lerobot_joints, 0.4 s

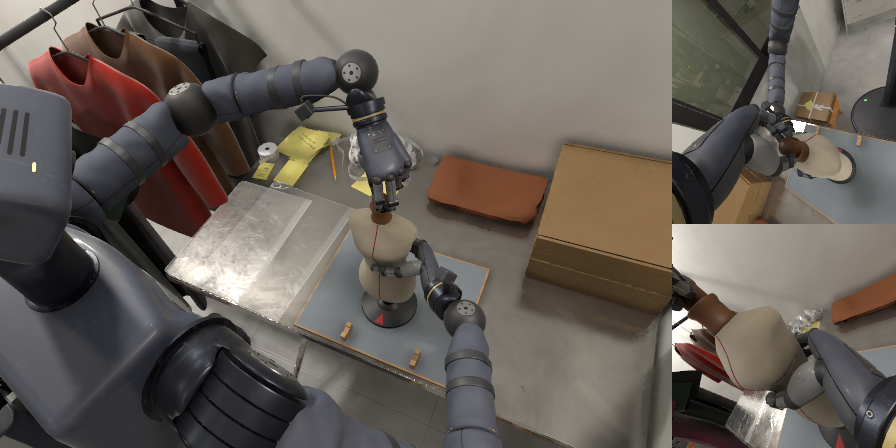R joints 17 44 -39 93 136 -34 -12, 494 -101 231, -19 97 -17, 98 19 1, 70, tips 15 3 124, 21 89 126, 4 88 125, -13 86 122, -28 106 101. L joints 89 5 -80 67 118 -82 -63, 496 -99 393, 0 0 -100, 56 83 0, 24, tips 15 -26 125, 25 -64 125, 7 -66 125, -10 -42 56, -22 -41 51. Torso joints 793. Base. Camera 44 -444 1005, 45 47 -76, 59 -79 -14
{"right_j1.pos": 17.1, "right_j2.pos": 44.5, "right_j3.pos": -39.1, "right_j4.pos": 92.6, "right_j5.pos": 135.8, "right_j6.pos": -34.1, "right_j7.pos": -11.9, "right_grip.pos": 73, "right_thumb_x.pos": 14.8, "right_thumb_y.pos": 3.5, "right_thumb_z.pos": 124.2, "right_index_x.pos": 20.8, "right_index_y.pos": 88.8, "right_index_z.pos": 125.5, "right_middle_x.pos": 3.8, "right_middle_y.pos": 87.7, "right_middle_z.pos": 124.9, "right_ring_x.pos": -13.0, "right_ring_y.pos": 85.9, "right_ring_z.pos": 121.7, "right_little_x.pos": -28.0, "right_little_y.pos": 105.9, "right_little_z.pos": 100.7, "left_j1.pos": 89.1, "left_j2.pos": 5.4, "left_j3.pos": -79.8, "left_j4.pos": 66.7, "left_j5.pos": 118.2, "left_j6.pos": -82.0, "left_j7.pos": -63.1, "left_grip.pos": 25, "left_thumb_x.pos": 14.7, "left_thumb_y.pos": -26.5, "left_thumb_z.pos": 124.5, "left_index_x.pos": 24.8, "left_index_y.pos": -64.4, "left_index_z.pos": 125.5, "left_middle_x.pos": 6.9, "left_middle_y.pos": -65.7, "left_middle_z.pos": 125.3, "left_ring_x.pos": -9.7, "left_ring_y.pos": -42.4, "left_ring_z.pos": 56.0, "left_little_x.pos": -21.9, "left_little_y.pos": -41.5, "left_little_z.pos": 51.2, "t1.pos": 792.8, "forward.pos": 0.0, "left.pos": 0.0, "turn_left.pos": 0.0}

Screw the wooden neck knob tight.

{"right_j1.pos": 17.0, "right_j2.pos": 44.5, "right_j3.pos": -39.0, "right_j4.pos": 92.4, "right_j5.pos": 135.9, "right_j6.pos": -34.3, "right_j7.pos": -11.9, "right_grip.pos": 57, "right_thumb_x.pos": 16.7, "right_thumb_y.pos": 22.9, "right_thumb_z.pos": 123.4, "right_index_x.pos": 20.6, "right_index_y.pos": 79.0, "right_index_z.pos": 125.6, "right_middle_x.pos": 3.7, "right_middle_y.pos": 82.1, "right_middle_z.pos": 124.1, "right_ring_x.pos": -12.8, "right_ring_y.pos": 82.3, "right_ring_z.pos": 121.8, "right_little_x.pos": -27.8, "right_little_y.pos": 105.9, "right_little_z.pos": 100.7, "left_j1.pos": 95.9, "left_j2.pos": 15.9, "left_j3.pos": -89.8, "left_j4.pos": 89.5, "left_j5.pos": 101.9, "left_j6.pos": -55.7, "left_j7.pos": -10.7, "left_grip.pos": 38, "left_thumb_x.pos": 15.8, "left_thumb_y.pos": -20.9, "left_thumb_z.pos": 124.4, "left_index_x.pos": 24.7, "left_index_y.pos": -73.3, "left_index_z.pos": 125.4, "left_middle_x.pos": 6.4, "left_middle_y.pos": -71.9, "left_middle_z.pos": 125.3, "left_ring_x.pos": -9.7, "left_ring_y.pos": -40.4, "left_ring_z.pos": 62.0, "left_little_x.pos": -21.9, "left_little_y.pos": -40.5, "left_little_z.pos": 54.2, "t1.pos": 793.7, "forward.pos": -0.1, "left.pos": 0.0, "turn_left.pos": 0.0}
